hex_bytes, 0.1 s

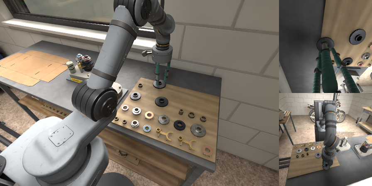R 96 508 617, 0 100 -1, 46 -1 -89, 45. Base. Camera 557, -3 70 71, 100 4 0

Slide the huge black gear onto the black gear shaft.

7FB7FC82C800800800AD8800800800
